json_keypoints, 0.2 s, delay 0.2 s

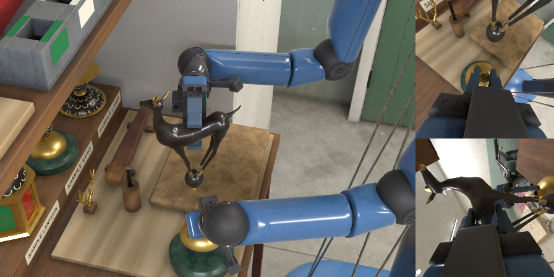R 515 -52 290, 26 97 -1, 0 -1 -100, 48. L 524 35 134, 0 -69 -73, -100 0 0, 24. Base. Camera 741 825 1118, -20 -70 -68, -96 27 1
{"right": {"points": [484.0, -167.8, 290.7, 515.1, -51.6, 323.7, 515.2, -52.2, 255.7]}, "left": {"points": [523.7, 117.2, 221.4, 502.0, 35.0, 134.0, 545.5, 34.9, 134.1]}, "base": [0.0, 0.0, 0.000]}

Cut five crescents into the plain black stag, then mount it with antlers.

{"right": {"points": [483.2, -167.5, 291.2, 514.4, -51.4, 319.4, 514.5, -51.9, 261.3]}, "left": {"points": [523.3, 117.0, 219.4, 513.3, 34.8, 132.0, 533.7, 34.8, 132.1]}, "base": [-0.1, 0.0, 0.000]}
